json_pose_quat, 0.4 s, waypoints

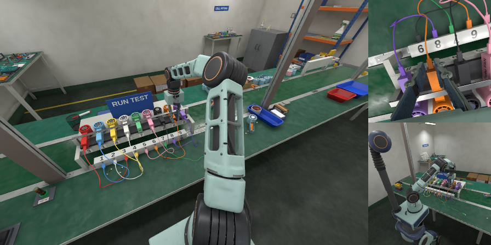R 606 -125 169, -1 2 -100, 1 100 2, 24. Base. Camera -4 100 717, 67 -32 -67, -43 -90 0
{"arm": {"position": [0.606, -0.125, 0.169], "rotation": [0.005, -0.004, -1.000, -0.010], "gripper": 0.024}, "base": [0.000, 0.000, 0.000]}

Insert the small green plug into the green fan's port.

{"arm": {"position": [0.562, -0.168, 0.195], "rotation": [0.003, -0.134, -0.991, -0.010]}}
